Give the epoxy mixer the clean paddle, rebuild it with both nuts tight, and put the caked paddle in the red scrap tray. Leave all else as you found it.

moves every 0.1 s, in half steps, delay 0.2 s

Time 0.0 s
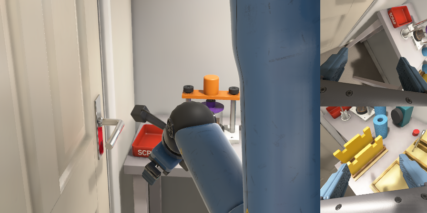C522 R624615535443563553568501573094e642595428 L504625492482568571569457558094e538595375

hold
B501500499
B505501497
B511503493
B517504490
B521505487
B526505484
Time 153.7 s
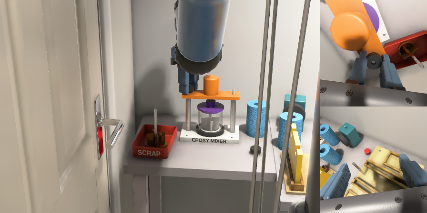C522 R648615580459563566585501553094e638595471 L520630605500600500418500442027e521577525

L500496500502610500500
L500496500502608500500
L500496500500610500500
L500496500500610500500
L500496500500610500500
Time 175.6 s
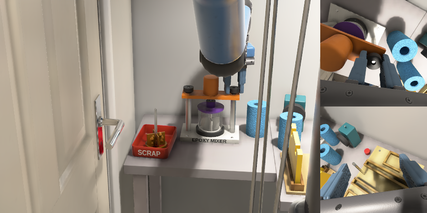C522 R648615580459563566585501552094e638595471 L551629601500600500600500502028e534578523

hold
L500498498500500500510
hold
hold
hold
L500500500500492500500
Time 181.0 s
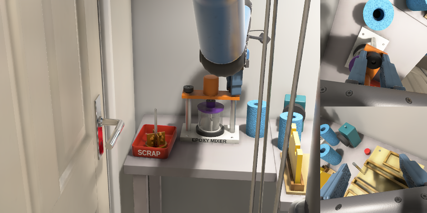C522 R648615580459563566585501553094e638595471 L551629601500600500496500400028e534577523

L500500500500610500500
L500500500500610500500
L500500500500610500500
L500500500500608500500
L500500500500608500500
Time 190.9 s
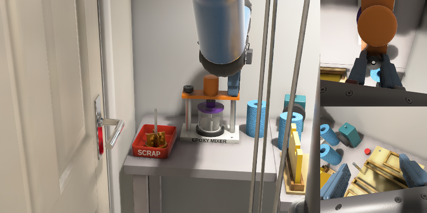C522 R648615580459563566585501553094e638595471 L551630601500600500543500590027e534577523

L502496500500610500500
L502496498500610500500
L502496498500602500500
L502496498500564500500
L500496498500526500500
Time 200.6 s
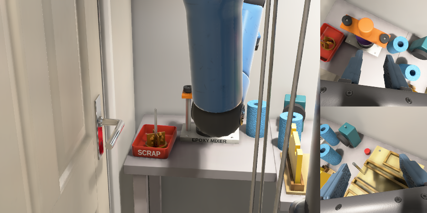C522 R648615580459563566585501553094e638595471 L546605582492585552599500515041e529595486

hold
hold
hold
hold
hold
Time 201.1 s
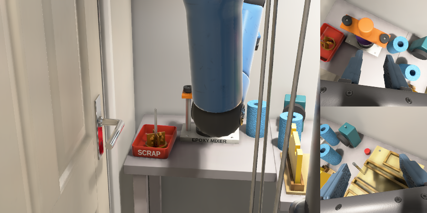C522 R648615580459563566585501553094e638595471 L546605582492585552599500515041e529595486

hold
hold
hold
hold
hold
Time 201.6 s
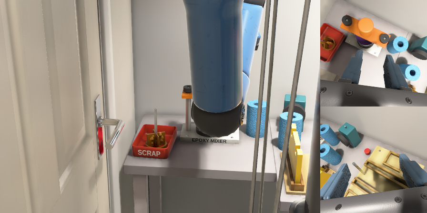C522 R648615580459563566585501553094e638595471 L546605582492585552599500515041e529595486

done
